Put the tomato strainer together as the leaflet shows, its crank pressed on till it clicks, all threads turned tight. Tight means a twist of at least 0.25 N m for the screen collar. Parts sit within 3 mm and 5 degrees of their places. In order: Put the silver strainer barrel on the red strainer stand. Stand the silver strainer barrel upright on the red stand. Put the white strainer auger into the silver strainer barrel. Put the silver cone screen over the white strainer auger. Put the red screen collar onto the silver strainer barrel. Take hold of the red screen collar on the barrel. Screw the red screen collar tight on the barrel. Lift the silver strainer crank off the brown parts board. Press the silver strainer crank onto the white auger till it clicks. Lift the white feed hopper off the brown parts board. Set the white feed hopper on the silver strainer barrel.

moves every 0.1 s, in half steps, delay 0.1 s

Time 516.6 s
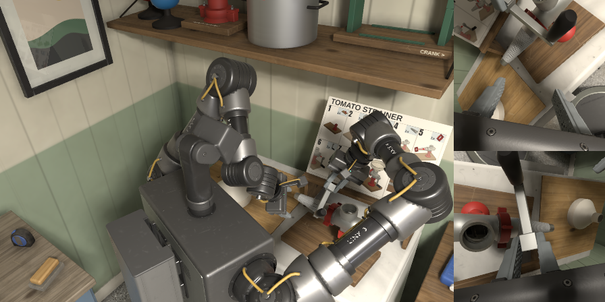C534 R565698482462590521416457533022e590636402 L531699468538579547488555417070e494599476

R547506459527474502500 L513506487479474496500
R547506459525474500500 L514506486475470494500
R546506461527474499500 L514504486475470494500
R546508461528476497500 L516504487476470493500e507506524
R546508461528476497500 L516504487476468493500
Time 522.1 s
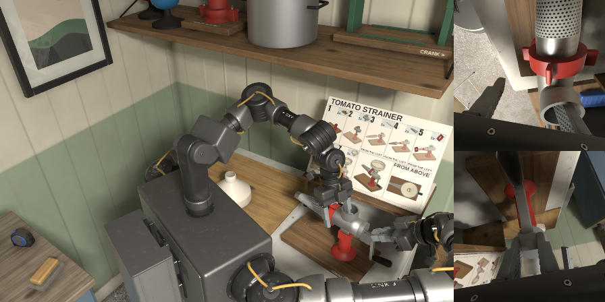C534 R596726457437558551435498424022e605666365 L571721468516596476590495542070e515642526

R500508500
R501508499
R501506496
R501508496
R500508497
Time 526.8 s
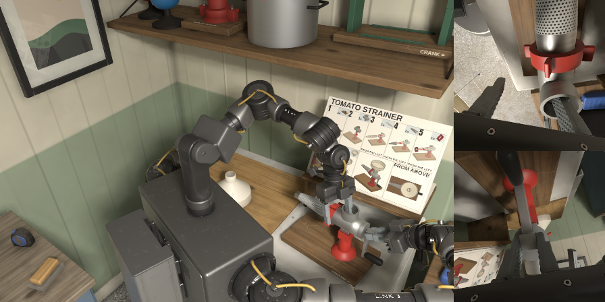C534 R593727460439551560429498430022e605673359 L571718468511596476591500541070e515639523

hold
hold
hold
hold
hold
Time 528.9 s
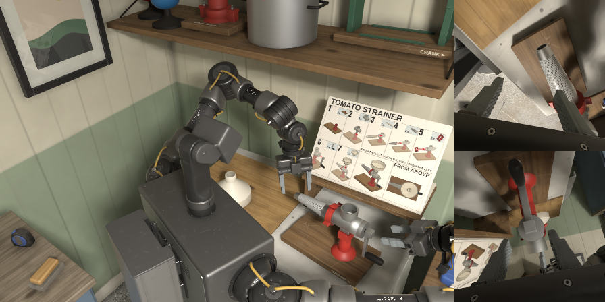C534 R603719451439551560429498429055e604667354 L540713500507598484600493502075e488631547

L424520577508528500500
L423520579508528500500
L424520577508528500500
L426520579508528500500
L424520580507528501500e418516530
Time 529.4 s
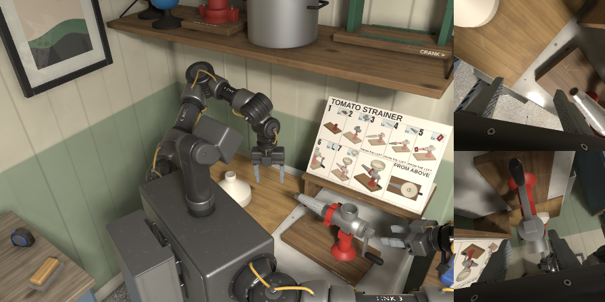C534 R602719451439551560429498429055e604667354 L520718520505599490597493476075e468634559

L424520577507526501500
L423520579508528503500
L426520579508528503500
L426520579508528503500e418520513
L427520574507526501500e421512505
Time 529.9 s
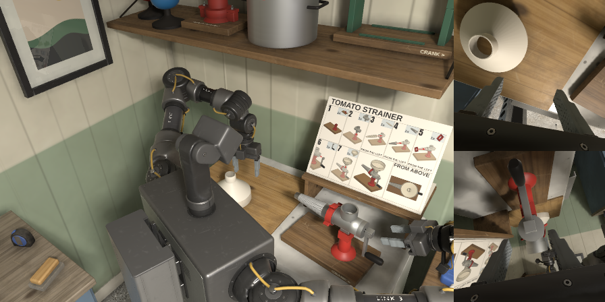C534 R602719451439551560429498429055e604667354 L500724541502600495588496452075e445641566

L433518569507524501500e428518504
L446514556506520503500
L463510539504514501500
L483504520504508501500
hold
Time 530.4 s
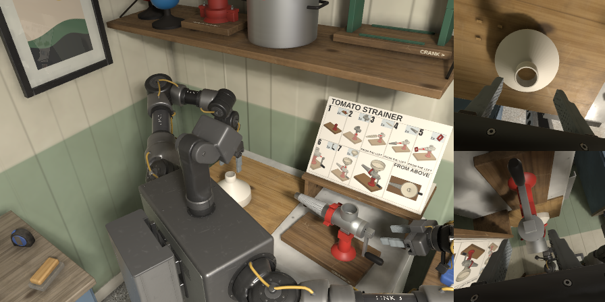C534 R602719451439551560429498429055e604667354 L486728555500600499578499437075e428646567

hold
hold
hold
hold
R500500500 L500500503
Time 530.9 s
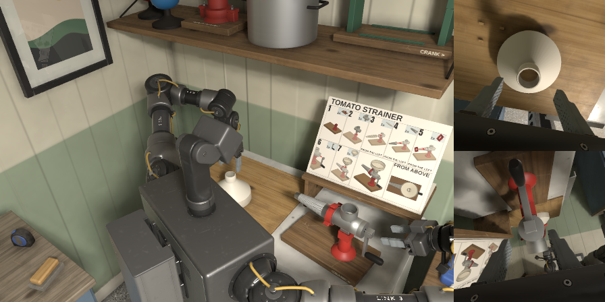C534 R602719451439551560429498429055e604667354 L486728556500600500577500436075e428647567

L499498504
hold
hold
hold
L500520497
L500542497
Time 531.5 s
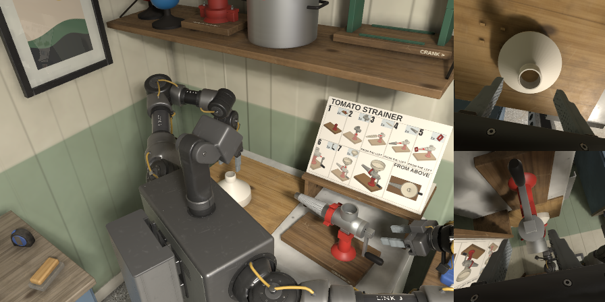C534 R602719451439551560429498429055e604667354 L486727556500600500577500437075e427647567

L499554499
L500552500499500499500
L500548500
L500540500e507514504
L500522500
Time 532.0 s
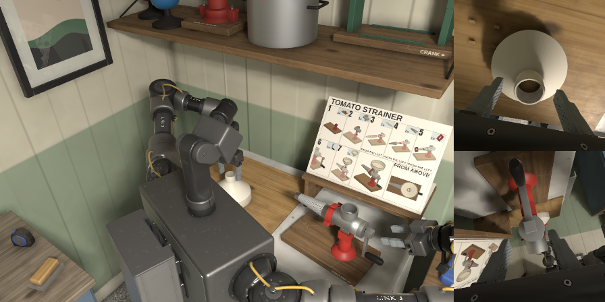C534 R602719451439551560429498429055e604667354 L486740556500600499577500436075e429653569

hold
hold
L499500499500500500460
L499500499500500500460
L500500500500500500460
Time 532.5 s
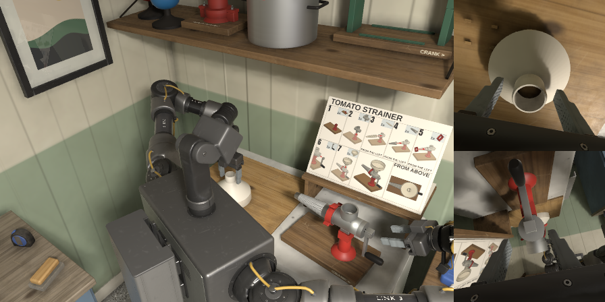C534 R602719451439551560429498429055e604667354 L486743556500600499577500437075e430653570

L500498500500500500460
L500500500500500500460
L500500500500500500490
L500500500500500500490
L500500500500500500490
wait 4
R486486508501504504490 L501478499499500499500
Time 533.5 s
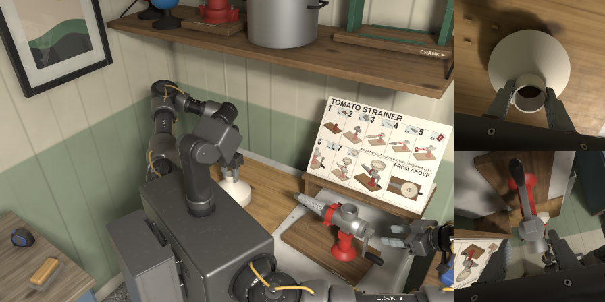C534 R602719451439551560429498429055e604667354 L486743556500600499577500437044e430654570

R469472520503508509500 L507456496496500496500
R449456531506510511500 L520444486489500491500
R437444539508514514500 L533442476480500486500
R430438543510516516500 L544442474473502481500
R427436546510516518500e499516484 L548444472470502479500
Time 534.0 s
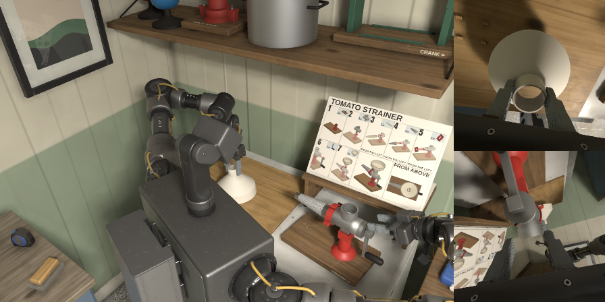C534 R591710458440543568423494436045e604670350 L491731552508599489577487437044e426651569

R429434547511514520500 L548446472468502478500
R429434547511514520500 L550446471468500478500
R427436546511514520500 L550444471469500477500e484504498
R427436546511514520500 L548444469468500476500
R432438542511512520500 L547444471469502477500
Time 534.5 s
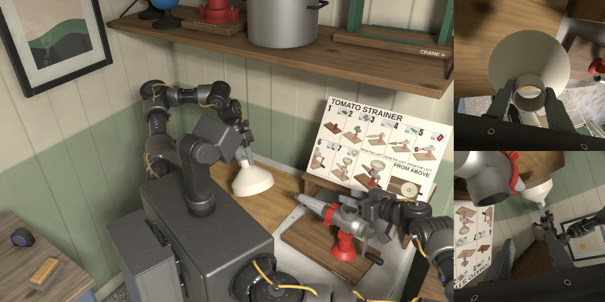C534 R572693471444526578417486445045e604674350 L504717545526589462570455445044e422652568

R435442539511510517500 L550444471469502477500
R452456531508508514500 L551446472469500477500
R467470521506506509500 L550450471469500477500
R484484510 L551454469469500477500
R494494503501500501500 L553456468469500477500
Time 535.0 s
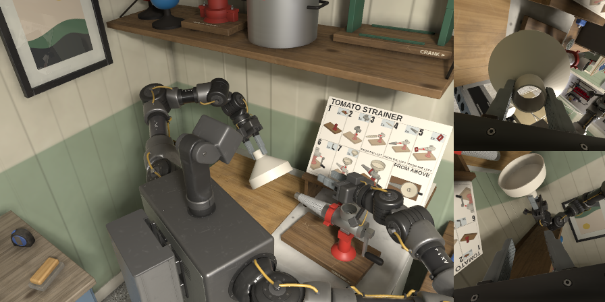C534 R559681479448514584415480451045e605676357 L517703537542568439558429460044e422656569

L555462468468500476500
L557468469469500477500
L557472469469500477500e524524507
L558476468469500477500
L561482465468498476500
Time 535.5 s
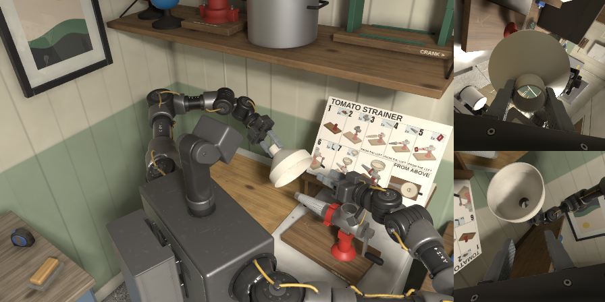C534 R559681479447514584416479450045e605676357 L531694529552539424541411482044e426662571

L564486465468498476500
L564490468468500476500
L565492467469500477500
L563494467469498477500
L557494469472498480500
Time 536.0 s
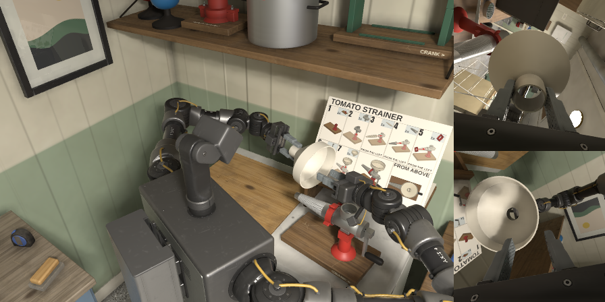C534 R559681479447514584416479451045e605676357 L548690521557505418521403508044e439674573

L544496476476498484500
L528496483485500490500
L514498492492500494500
hold
hold
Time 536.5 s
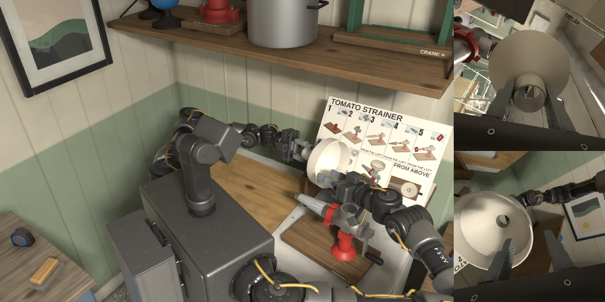C534 R559681479447514584416479450045e605676357 L557690516557487419511403523044e450684573

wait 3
L500498497
hold
L500498497
hold
hold
R486502517e503494520
R473504532e505494537
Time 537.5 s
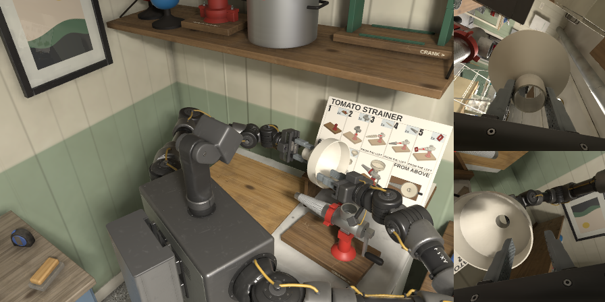C534 R559681479447514584416479451045e605676357 L557689516557487419511403523044e450684573

R469506542500502500500 Le501492501
R470506544
R473506538
R477506531
R487502518
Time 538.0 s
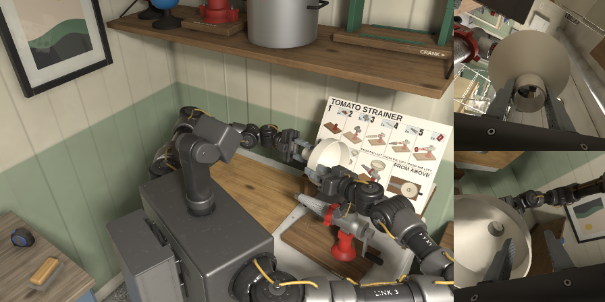C534 R552683489448514584415479451045e606676369 L557690516557487419511403523044e451683573

hold
R500500500
R500500497500500500460
R501500499500500500460
R500500500500500500460
R500500500500500500462
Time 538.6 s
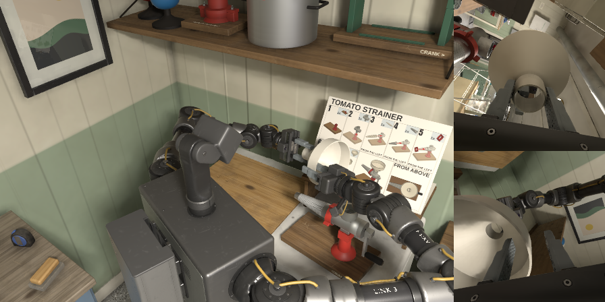C534 R550683491448514584415479451044e606676372 L557689516557487419511403523044e451683573

hold
hold
R499498499
hold
hold
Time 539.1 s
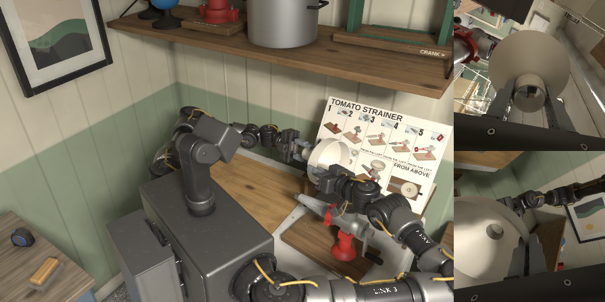C534 R550683491448514584415478451003e606676372 L557689516557487419510403522044e451683573

L500500500
hold
hold
hold
L500500500500500500532
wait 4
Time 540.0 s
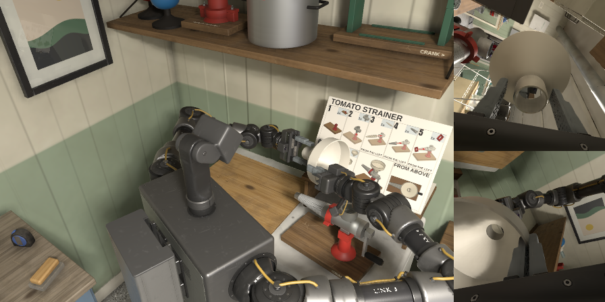C534 R550683491448514584415479451003e606676372 L557689516556487418510403523070e451683573

hold
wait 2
L487502515
L476504532
L466508551
R499498499 L458508558
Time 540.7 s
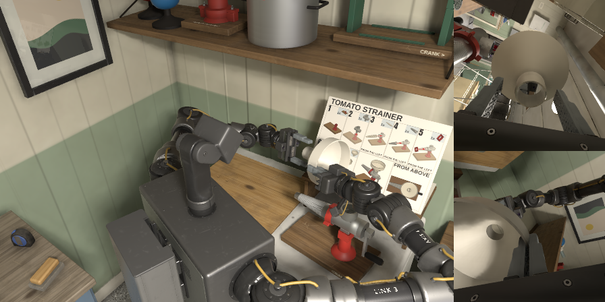C534 R551683491448514584415479451003e606676372 L555690518557487419510403523076e448683573

R504494487494500497500 L464508549
R509492477486500491500 L476506535
R512492472479502484500 L489502517
R512494472473502481500 L496500504
R510494473470502481500
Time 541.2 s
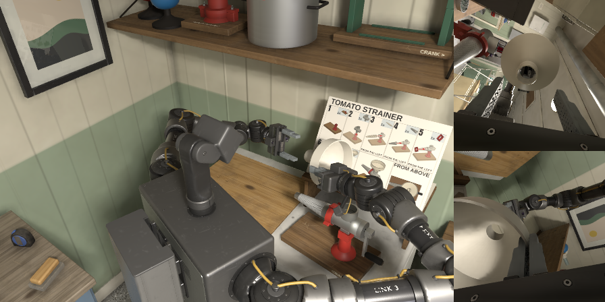C534 R552682488449525583414479454003e606669369 L547692530557487419510403523076e440684573

R509496477468502481500
R509498480466502480500
R509498480468502478500
R509500480468502478500
R509500480469504480500
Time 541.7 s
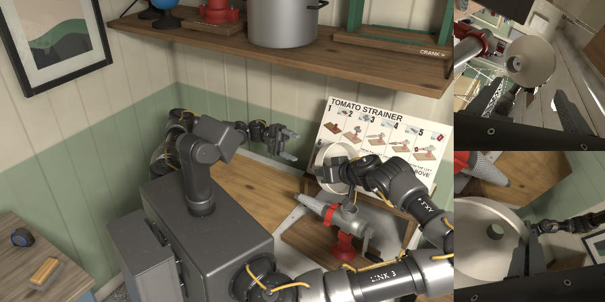C534 R554681482457552573410481460002e602648371 L547692530556487419510403523076e440685573

R509500480469504480500e464424527
R510498482468502478500
R510496482468502478500
R507498482469504480500
R509498480468504478500
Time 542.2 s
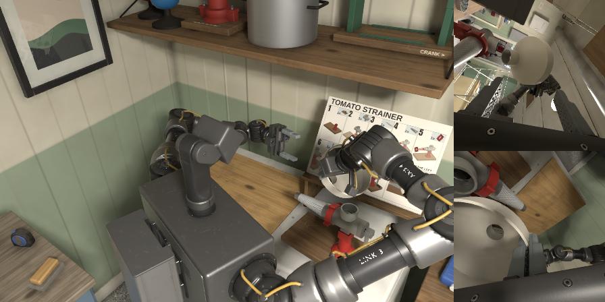C534 R557681476472580552406488468002e593629378 L547692530556487418510403523076e440685573

R509500480468502478500
R509498483468502478500
R509498483468502478500
R507496482469504480500
R507496482469504480500
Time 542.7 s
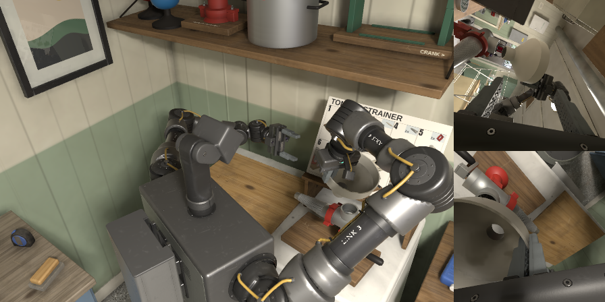C534 R559681471489596526404497473002e579614390 L547692530556487418510403523076e440685573

R509498483469502480500e430458552
R507504485473502481500e430462546
R504516490483502486500e453476529
R503528494493500493500e483496517
R503522497
